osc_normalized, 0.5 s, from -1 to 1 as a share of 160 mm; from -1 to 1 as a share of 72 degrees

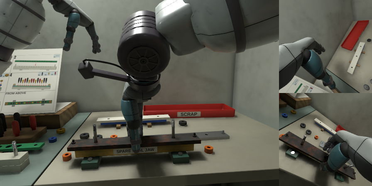R 562 54 56, 3 1 -100, 82 57 3, 51, tips 22 22 153, 33 93 155, 9 94 154. L 676 360 312, 0 0 -100, -100 0 0, 119, tips 21 14 152, 30 -130 154, 6 -130 154. Base. Camera 231 -173 242, 83 53 -17, 53 -85 -3

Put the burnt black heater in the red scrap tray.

[0.000, 0.000, 0.000, 0.000, 0.000, 0.000, 0.31, 0.001, -0.001, 0.001, 0.000, -0.056, 0.000, 0.000, -0.046, 0.000, 0.000, 0.000, 0.000, 0.000, 0.000, 0.000, -1.00, 0.000, 0.000, 0.000, 0.000, 0.000, 0.000, 0.000, 0.000, 0.000, 0.000, 0.000, 0.000]
